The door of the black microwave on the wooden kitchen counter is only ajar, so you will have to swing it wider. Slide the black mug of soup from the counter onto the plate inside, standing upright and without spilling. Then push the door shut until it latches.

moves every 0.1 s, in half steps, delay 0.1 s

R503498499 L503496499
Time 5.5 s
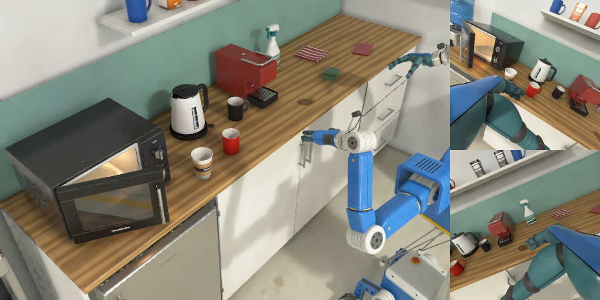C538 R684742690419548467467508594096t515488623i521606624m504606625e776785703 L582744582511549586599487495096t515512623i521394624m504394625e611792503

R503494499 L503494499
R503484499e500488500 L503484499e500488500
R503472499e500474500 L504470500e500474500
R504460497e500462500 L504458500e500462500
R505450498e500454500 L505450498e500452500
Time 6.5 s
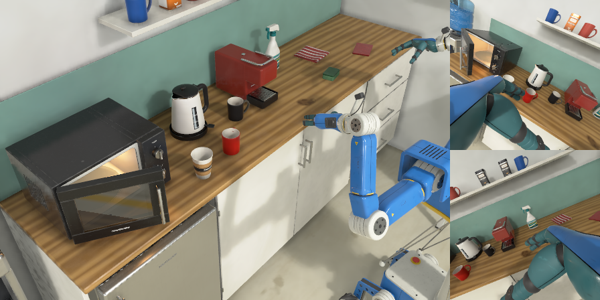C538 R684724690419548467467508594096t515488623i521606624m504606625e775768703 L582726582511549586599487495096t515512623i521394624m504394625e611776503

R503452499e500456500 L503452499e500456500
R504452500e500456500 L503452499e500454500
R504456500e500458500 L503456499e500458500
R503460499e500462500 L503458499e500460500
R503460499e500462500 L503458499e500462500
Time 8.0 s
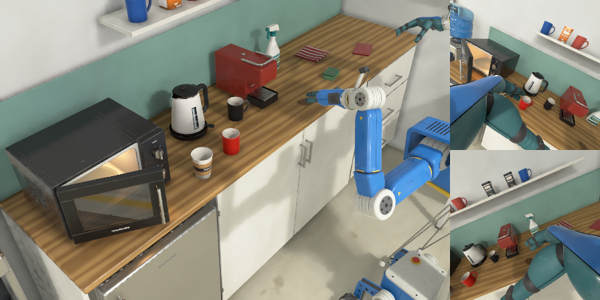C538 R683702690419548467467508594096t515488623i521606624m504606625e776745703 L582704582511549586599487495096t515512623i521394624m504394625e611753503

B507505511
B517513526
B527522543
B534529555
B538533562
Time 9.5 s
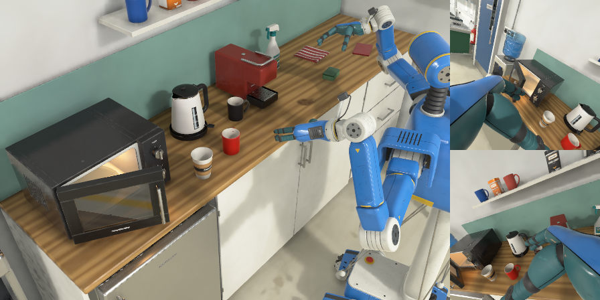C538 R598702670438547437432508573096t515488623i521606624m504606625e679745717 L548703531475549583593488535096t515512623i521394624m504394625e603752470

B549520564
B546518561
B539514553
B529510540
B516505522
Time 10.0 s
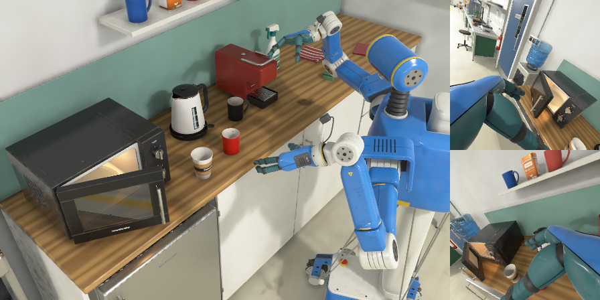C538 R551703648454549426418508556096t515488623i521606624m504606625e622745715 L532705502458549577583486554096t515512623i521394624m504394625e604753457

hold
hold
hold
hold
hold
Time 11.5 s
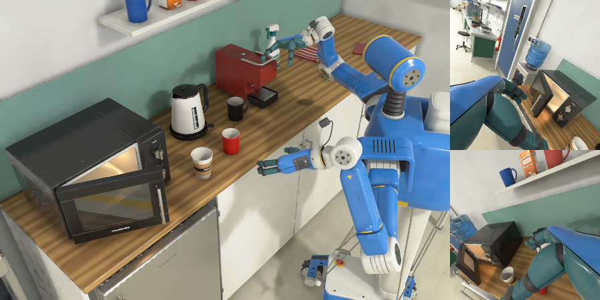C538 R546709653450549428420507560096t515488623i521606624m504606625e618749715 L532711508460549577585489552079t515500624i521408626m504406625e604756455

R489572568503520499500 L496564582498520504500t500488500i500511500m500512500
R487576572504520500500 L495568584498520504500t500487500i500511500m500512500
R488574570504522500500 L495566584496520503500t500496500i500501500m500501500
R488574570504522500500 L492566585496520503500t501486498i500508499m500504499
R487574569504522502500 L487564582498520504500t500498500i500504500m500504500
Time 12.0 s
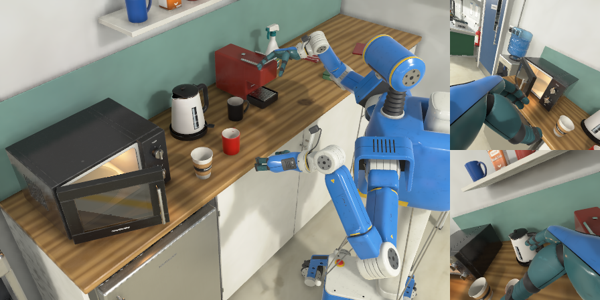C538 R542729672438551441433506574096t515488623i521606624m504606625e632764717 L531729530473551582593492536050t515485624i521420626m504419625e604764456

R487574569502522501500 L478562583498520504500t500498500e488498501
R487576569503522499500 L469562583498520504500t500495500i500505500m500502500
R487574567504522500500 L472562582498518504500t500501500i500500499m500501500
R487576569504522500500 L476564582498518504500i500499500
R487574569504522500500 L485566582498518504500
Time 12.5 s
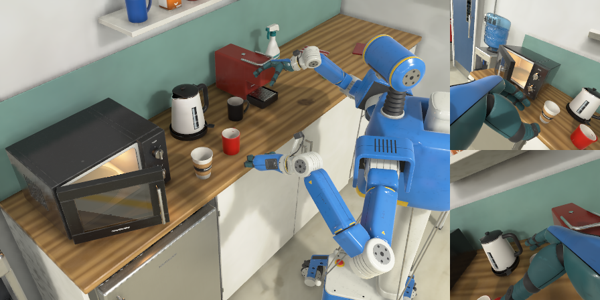C538 R538750691428553455449503586096t515488623i521606624m504606625e644777715 L525747553487552585598495518039t516479624i521427625m504424625e600763458

R485574568504522500500 L491568582497516505500
R482576565502522501500 L502568583496516505500
R477576560502520501500 L509566582496516503500
R465568545500512504500 L514560576498516504500
R456558527499506506500 L517552566498514504500
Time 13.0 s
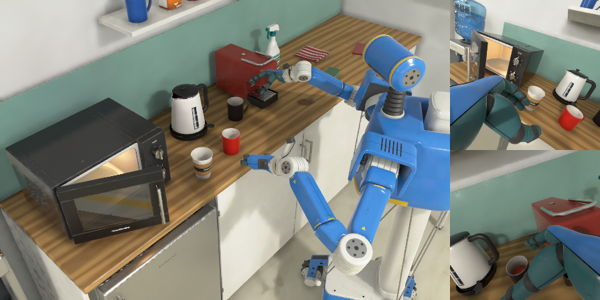C538 R531771709421554471466501594096t515488623i521606624m504606625e650787710 L524765575499554584600498503042t515481624i521425626m504425625e587765463

R460544514499504506500 L516540550499512502500
R471528506500502504500 L513526533499508502500
R486512502 L508512515
hold
hold
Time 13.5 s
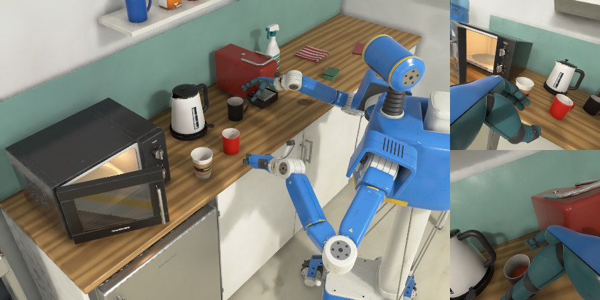C538 R523780712418551472467500594096t515488623i521606624m504606625e646794705 L527774585504554584600500495042t515481624i521425626m504425625e581774470

hold
hold
R503496499499500502500
L503496499
L504494497
hold
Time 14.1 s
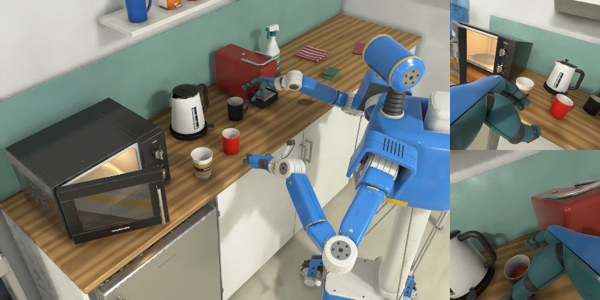C538 R523780712418550472467500595096t515488623i521606624m504606625e646794705 L527773585504554584600500495042t515481624i521425626m504425625e581774470

hold
hold
R494506504499500506500e501504498
R486516511497500512500e499514488
R476528517494500517500e496528476
R470536521493500523500e490538466
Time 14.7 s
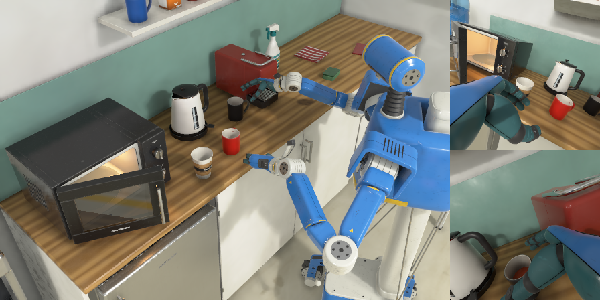C538 R521781713416546471467500594096t515488623i521606624m504606625e646795704 L528773584504554584600500495042t515481624i521425626m504425625e581774470

R465544521492500525500e488542461
R467546517492502525500e483538461
R472544511494502522500e484532464
R480544504495500515500e485528466
R488536501496500509500e489522472
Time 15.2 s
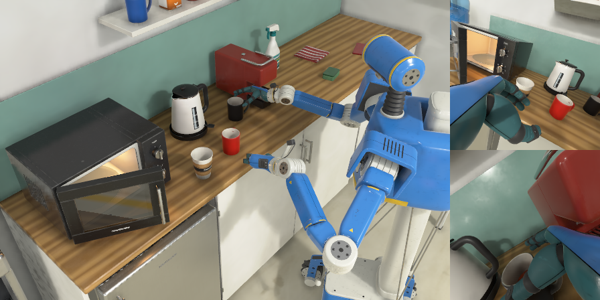C538 R512792718409526469468499595096t515488623i521606624m504606625e643804695 L527773585504554584600500495042t515481624i521425626m504425625e581774470

R492532498497500507500e491516478
R495528497499500506500e493514483
R495526497e493512483
R495524497498502504500e492510485
R495520496e493508488
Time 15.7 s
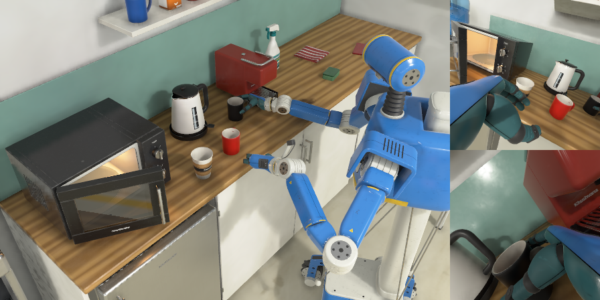C538 R509801718407520468467499594096t515488623i521606624m504606625e641809689 L527773584504554584600500495042t515481624i521425626m504425625e581774470

R499512497499500502500e495506491
Re497502496
hold
R503498499
hold
hold
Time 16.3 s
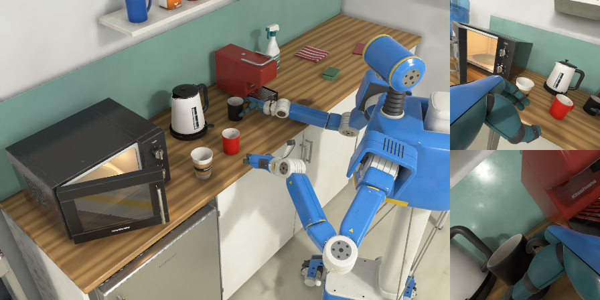C538 R509805718407518468468500595096t515488623i521606624m504606625e640810687 L527773584504554584600500495042t515481624i521425626m504425625e581774470

R503494499
hold
hold
R502496501
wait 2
Rt500505501i500495501m500495500
hold
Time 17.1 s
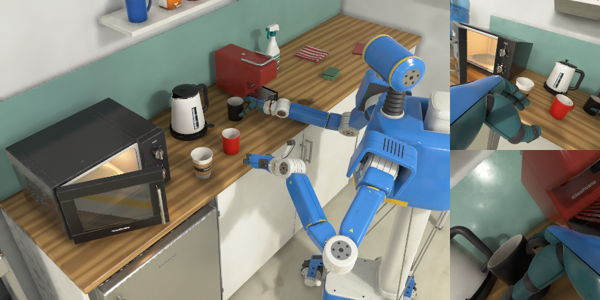C538 R509804718407518468468500595096t515488623i521605624m504606625e640810688 L527773584504554584600500495042t515481624i521425626m504425625e581774470

Rt500505501i500493501m500495500
Rt500506500i500495500m500495500
Rt500506500i500495500m500495500
Rt500505500i500496500m500495500
Rt500505500i500496500m500495500
Rt500506500i500495500m500495500
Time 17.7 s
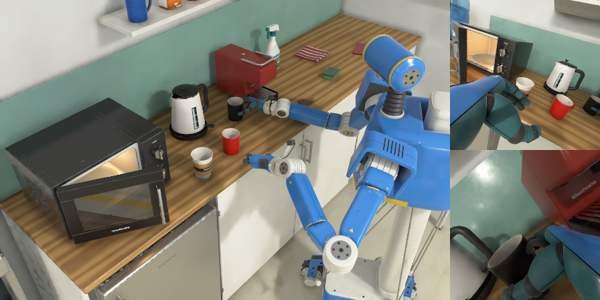C538 R509804718407518468468500595082t515499624i521595625m504597625e640810688 L527773584504554584600500495042t515481624i521425626m504425625e581774470

Ri500496500m500495500
Rt500505500i500501500m500495500
Rt500506500i500496500m500498500
Rt501520500i500487501m500494500
Rt502533496i499477499m500489499
Rt502537495i499475499m500487499
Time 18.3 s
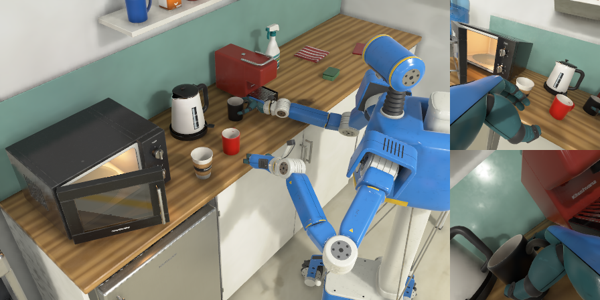C538 R509804718407518468468500595072t515505624i521591626m504592625e640810688 L527773584504554584600500495042t515481624i521425626m504425625e581774470

R503488499t502537494i499474498m500486499
R503474499t502537494
R503452499
R503434499t505537494
R504424497
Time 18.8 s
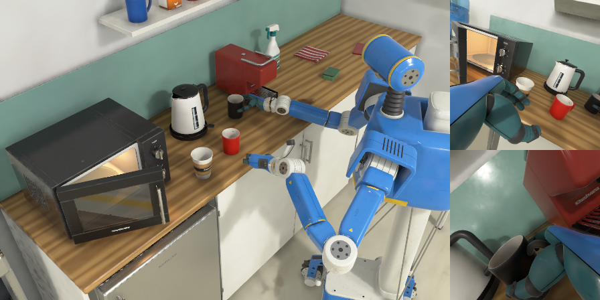C538 R509799718407518468468500595070t513505625i520590625m504591625e640809689 L527773585504554584600500495042t515481624i521425626m504425625e581774470

R506420496e494478526
R518418491502498501500
R532418484502494501500
R552424474499492502500
R570430465499490502500
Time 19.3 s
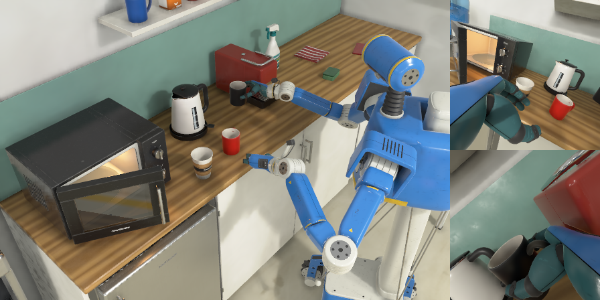C538 R513779715408518466465500594070t514505625i520590625m504591625e641804695 L527773585504554584600500495042t515481624i521425626m504425625e581774470

R582448460500486500500e575474529
R588464456500484500500e590470526
R594478452500482500500e599470517
R594486452499480502500e602468509
R594490452499480502500e607462505
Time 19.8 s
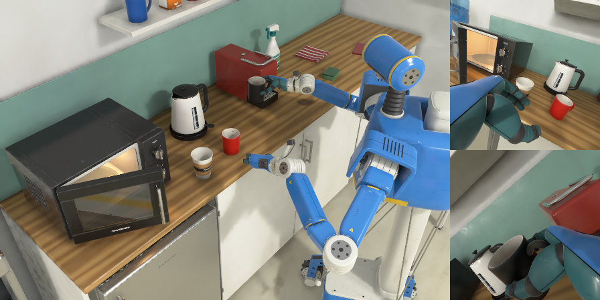C538 R535769704413518454453500588070t514505625i520590625m504591625e662798701 L527773585504554584600500495042t515481624i521425626m504425625e581774470

R594492452500482500500e608452501
R588492456500482500500
R576494461499484502500
R561494470499488502500t506538493
R544494477500492500500
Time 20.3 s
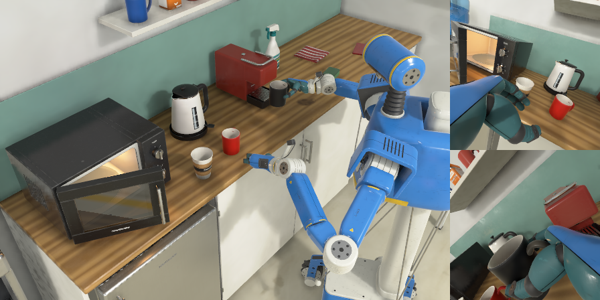C538 R558768692421517441440500580070t514505625i520590625m504591625e688786701 L528773585504554584600500495042t515481624i521425626m504425625e581774470

R527494486500494500500
hold
hold
hold
hold
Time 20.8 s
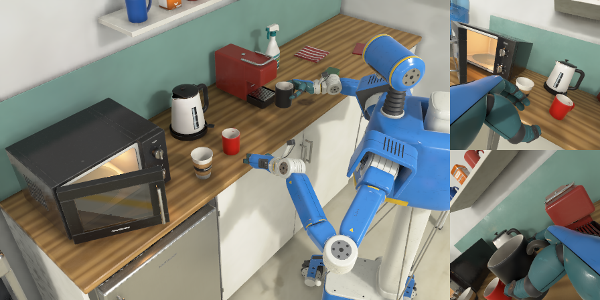C538 R562768690423517439438500578070t516505625i520590625m504591625e695780700 L527773585504554584600500495042t515481624i521425626m504425625e581774470

B501502500
Rt503537493 B503506500
B506513500
B510520500
R497494488502500501500 B513527500
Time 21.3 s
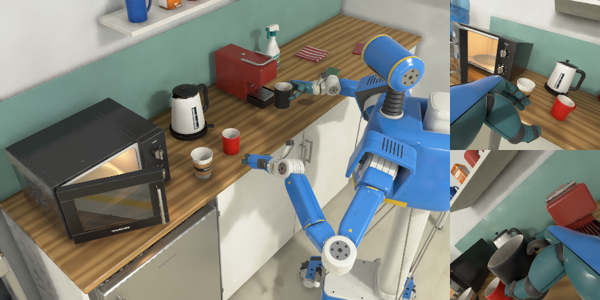C538 R560769688423517439438501578070t515505624i520590625m504591625e693780698 L525773583504555584600501495042t515481624i521425626m504425625e579774467

R497492488 B516533501
B519538501
B521543500
B524548500
B526553501
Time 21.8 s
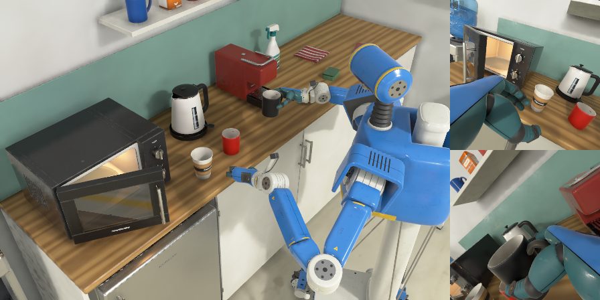C538 R545768670423517439438500578070t515505624i520590625m504591625e679781682 L510773565504555584600500495042t515481624i521425626m504425625e566774451

B527556501
B529560500
B530561500
B531563501
B532564501
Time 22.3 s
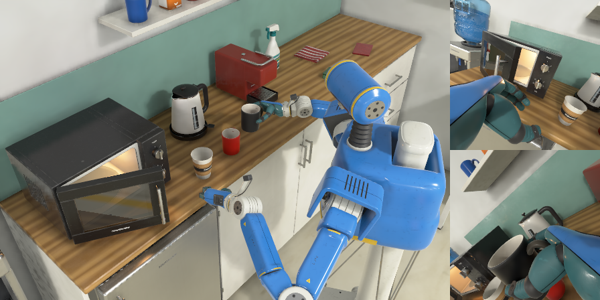C538 R521768643423517438438500578070t515505624i520590625m504591625e656781656 L486773537504554584600500495042t515481624i521425626m504425625e543774425

B531564501
B531563501
B530562500
B530560500
B528557501
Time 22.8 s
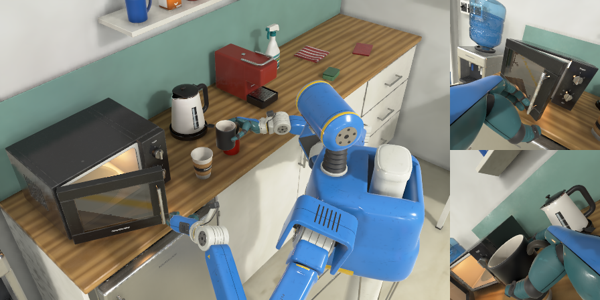C538 R495768614423517438437500578070t515505624i520590625m504591625e631780627 L461773508504554584600500496042t515481624i521425626m504425625e518774396

B526553501
B524549500
B522544500
L505496503 B519538500
B516533500
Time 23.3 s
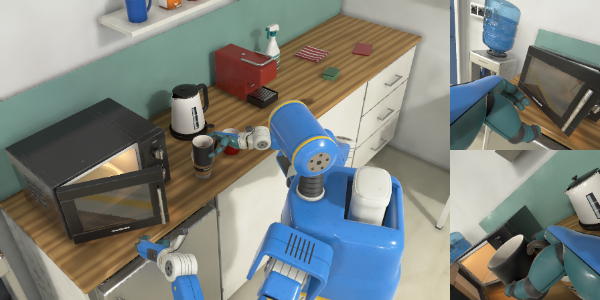C538 R475768590423517438437500578070t515505624i520590625m504591625e610780604 L441773484504554584600500496042t515481624i521425626m504425625e497774372

B513527501
B510521501
B507514500
B504507500
hold
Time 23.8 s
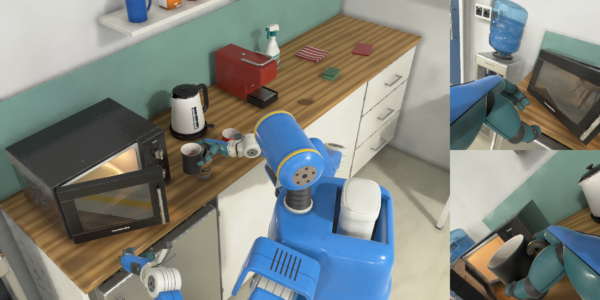C538 R466768580423517438437500578070t515505624i520590625m504591625e600780592 L432774474503554584600500496042t515481624i521425626m504425625e487774361

hold
hold
hold
hold
hold
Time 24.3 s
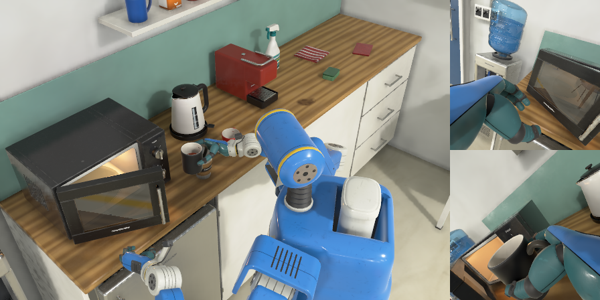C538 R466768581423517438437500578070t515505624i520590625m504591625e599780592 L432773475503555584600500496042t515481624i521425626m504425625e487774361

hold
hold
L504496502
L506498514
L509502531500498500500
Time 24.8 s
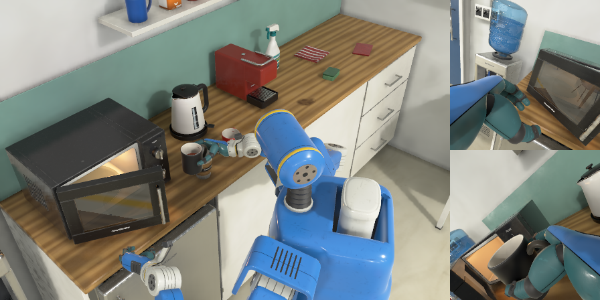C538 R466768581423517438437500578070t515505624i520590625m504591625e599780592 L432773476503555584600500496042t515481624i521425626m504425625e487774361

L512504553500496500500
L519504571500494500500
L523506586500492500500
L524506596500492500500
L524506598500492500500
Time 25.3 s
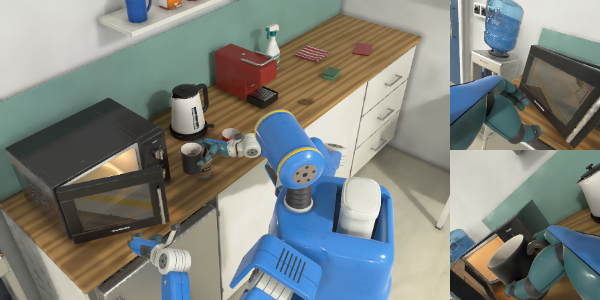C538 R466768581423517438437500578070t515505624i520590625m504591625e599780592 L436776493499554584600500501042t515481624i521425626m504425625e476785376

L524508598500492500500e456534614
L524508594499494502500e466526608
L520510587501494503500e475520601
L515514579
L507514568500498500500
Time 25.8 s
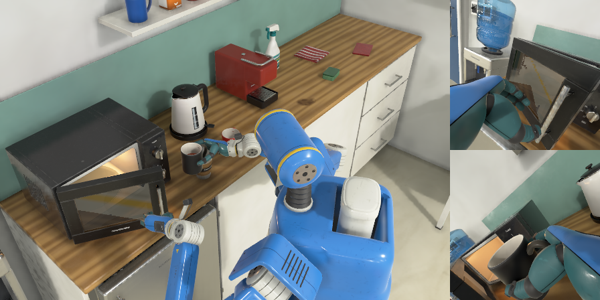C538 R466768581423517438437500578070t515505624i520590625m504591625e599780592 L441779519494554584600500507042t515481624i521425626m504425625e465794406

L502516556
L500516547
L500514538e500502533
L499510529e499498526
L499502515
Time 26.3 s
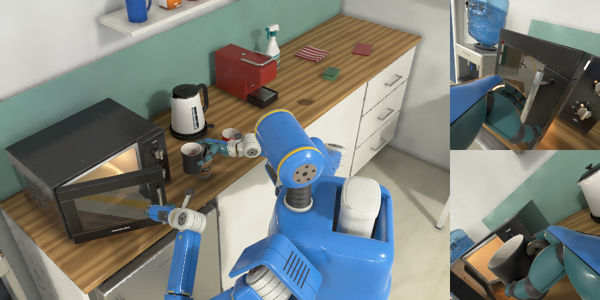C538 R466768581423517438437500578070t515505624i520590625m504591625e599781592 L440784533494555583600500508042t515481624i521425626m504425625e464796420

hold
hold
hold
hold
hold
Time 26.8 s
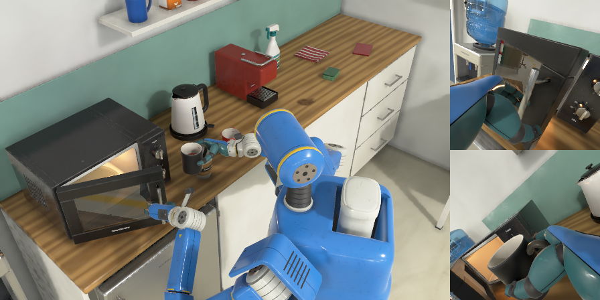C538 R466768581423517438437500578070t515505624i520590625m504591625e599780592 L440784535494555583600500507042t515481624i521425626m504425625e464796422

L503496495
hold
hold
hold
Lt500496500i500505500m500505500
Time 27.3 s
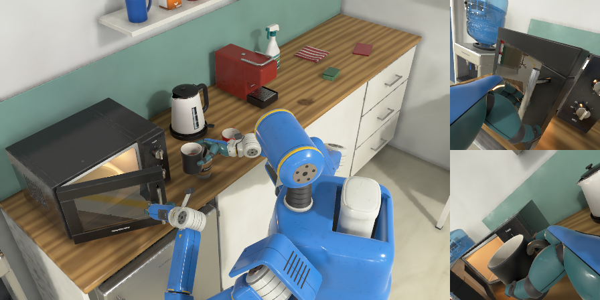C538 R466768581423517438437500578070t515505624i520590625m504591625e599780592 L440784535494555583600500507042t515481624i521425626m504425625e464796422

hold
Lt500496500i500506500m500505500
Lt500496500i500506500m500505500
Li500506500m500505500
Lt499497500i500506500m500505500
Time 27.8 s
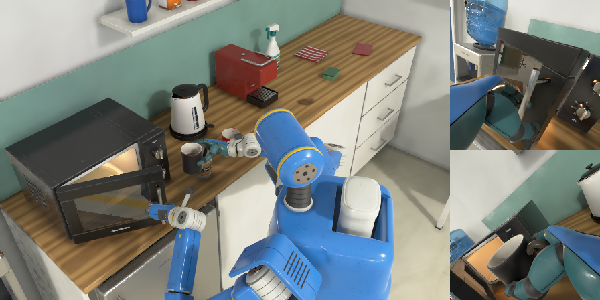C538 R466768581423517438437500578070t515505624i520590625m504591625e599780592 L440784535494555583600500507029t516476624i521433626m504432625e464796422

Lt499496500i500506500m500505500
Li500506500m500505500
Lt500496500i500506500m500505500
Lt500496500i500506500m500505500
Lt500496500i500506500m500505500
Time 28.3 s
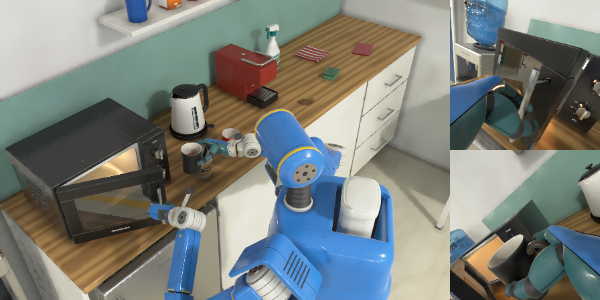C538 R466768581423517438437500578070t515505624i520590625m504591625e599780592 L440784535494555583600500507016t515471624i521442626m504440625e464796422

Lt500496500i500507500m500505500
Lt500495500m500505500
Lt500495500m500505500
Lt500495500m500505500
Lt500495500
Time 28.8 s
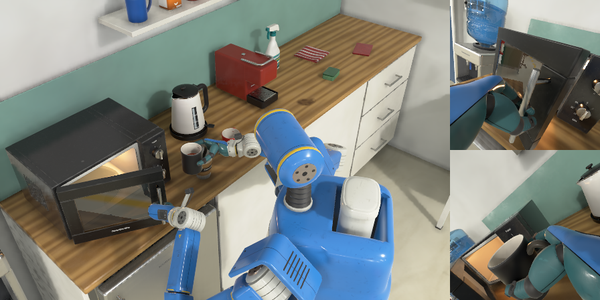C538 R466768581423517438437500578070t515505624i520590625m504591625e599780592 L440784535494555583600500508002t515465624i521448626m504447626e464796422

L507496490t500495500
L508496475502504501500t500495500
L508496455502512501500t500499500i500504499
L508496437500518500500t501492497i499510497m500503498
L505498420500522500500t502481492i498517493m500507496e507478394
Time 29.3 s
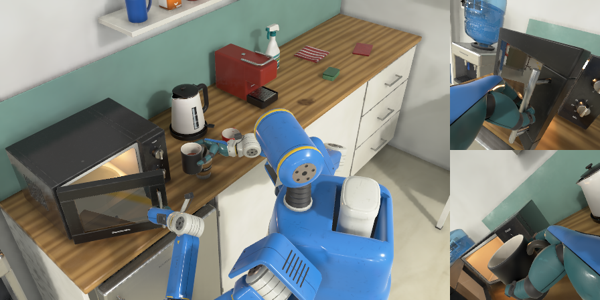C538 R466768581423517438437500578070t515505624i520590625m504591625e599780592 L441784529498554584600500502000t515460625i522448626m504450626e465796416

L502498405501526498500t503478490i498519492m500508496e514462371
L496498398500528500500t504471484i497524488m501510495e522446364
L490498397500530500500t505471484i497524487m501509495e528428365
L484498396500532500500t506471484i498525487m502509495e531406371
L477500400500532500500e532388389
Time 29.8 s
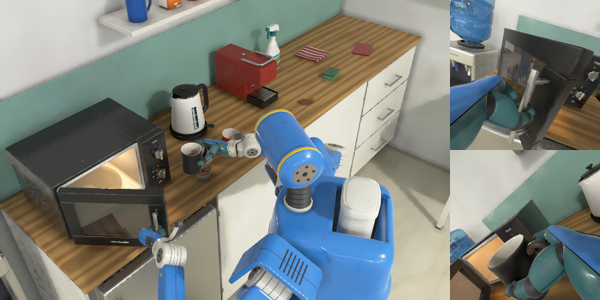C538 R466768581423517438437500578070t515505624i520590625m504591625e599780592 L440784504520555581597500477000t514455623i521451625m504453624e470784383

L470498406500528500500t506473485e528384414
L466496415501524498500e529420441
L461496424501522498500e528480469
L457496424500526500500e524530492
L450496420502530501500
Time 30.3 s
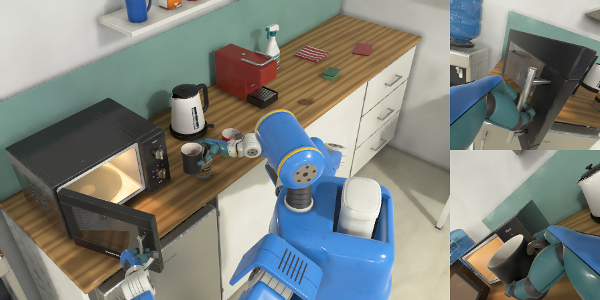C538 R466768581423517438437500578070t515505624i520590625m504591625e599780592 L432784481538555574589499455000t514455622i521452625m503455623e478763363

L450496429503528499500
L456496443501524498500
L468496460500518500500
L479496474500514500500
L491496487500508500500
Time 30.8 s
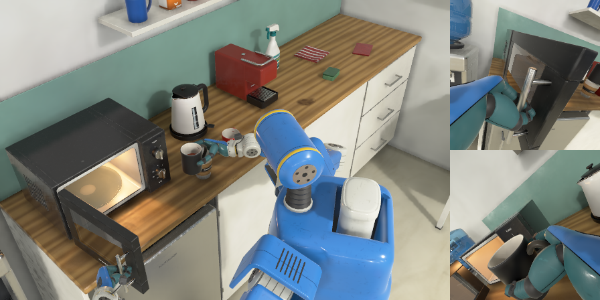C538 R466768581423517438437500578070t515505624i520590625m504591625e599780592 L421784465552554566578500438000t513455622i521452625m503455623e478771365

Lt507475487i497522488m502507496
Lt507478490i497520490m502506497
Lt506485494i498516493m501504498
Lt504490497i498512495m500502499
Lt504488496
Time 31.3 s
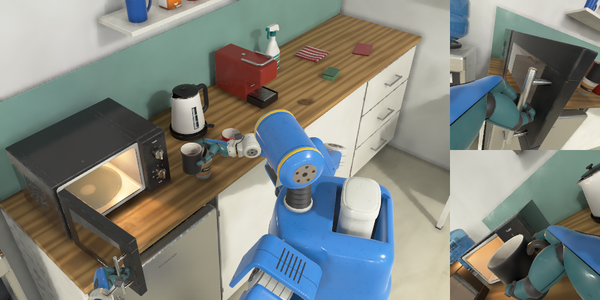C538 R466768581423517438437500578070t515505624i520590625m504591625e599780592 L420784464554554564577500436000t514456623i521451625m504455624e477772367

hold
L504498500
Lm501503499
hold
hold
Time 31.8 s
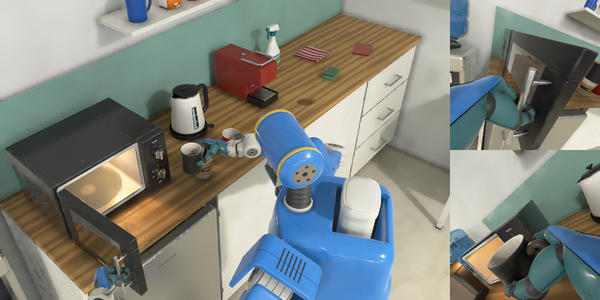C538 R466768581423517438437500578070t515505624i520590625m504591625e599780592 L421784464554554564577500436000t514457624i521451625m504454624e477772367

R490502493500504500500 Lm500503498
R474510485500506500500
R454518476500510500500
R441524465500514500500
R430528446500516500500 Lt505486494
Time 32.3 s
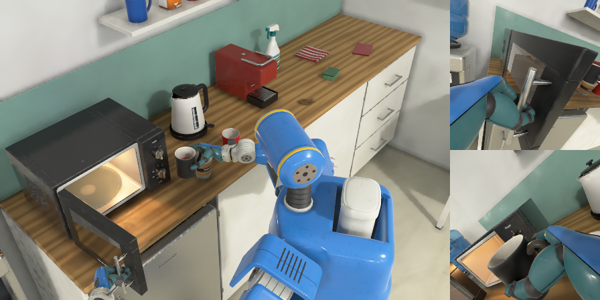C538 R459772578420517443442500581070t515505624i520590625m504591625e592792589 L421784464554554564577500436000t514457624i521451625m504454624e477772367

R429528430502518501500
R435526418502520501500
R442520408500520500500e405580385 Li499513494
R450514400500522500500e411564368
R453510404501526498500e420542377 Lt504487495
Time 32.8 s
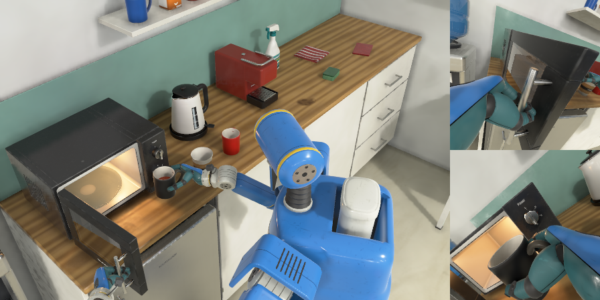C538 R440780558411517457457500590070t515505624i520590625m504591625e565819564 L420784464554554564577500436000t516456623i525453625m504455624e477772367

R435512424500530500500e414518416 Lt503487495i494511495
R414516452502530501500e403498466
R402518477500528500500e393484501 Li493512494
R400514496500528500500e388472521 Lt504484494i493514493m500504498
R405508512502526501500e392462534 Lt504485494i494513494
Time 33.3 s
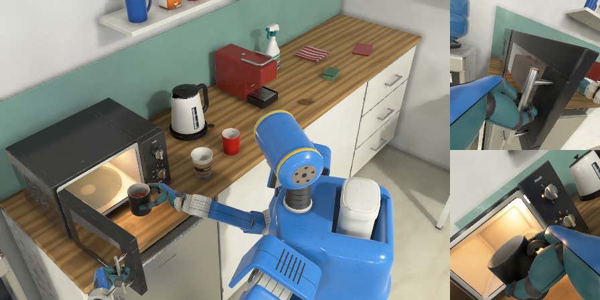C538 R418785544403517482482501598070t515505624i520590625m504591625e540823546 L420784464554554564576500436000t515456623i525453624m504455624e477772367

R409506527502520501500e405460523 Lt505487495i495512494m501503498
R416504541500514500500e422464509
R423502549498510499500e436466504 Lt507485494i497516493m501504498
R431496555500506500500e444466511 Lt506480491i495516492m500505497
R437494561500504500500e450464516 Lt507477489i494517491m500506497
